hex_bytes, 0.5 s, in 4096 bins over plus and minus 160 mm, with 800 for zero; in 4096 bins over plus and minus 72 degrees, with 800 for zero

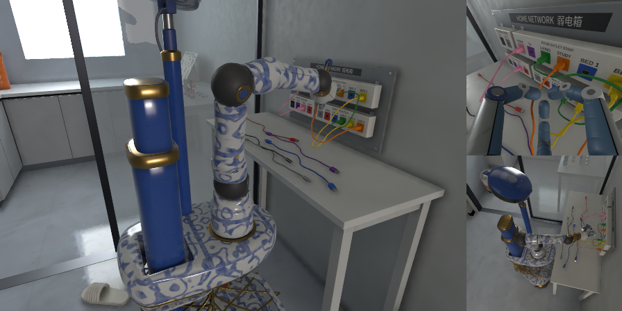R 345 215 1086, 38 33 87, 69 53 -50, 13, tips 0 -14 132, 13 7 133, -13 7 132. Base. Camera 443, 0 39 92, 100 1 0

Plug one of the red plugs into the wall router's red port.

69F6217E278564943DE86800800800800800800800800800800800800
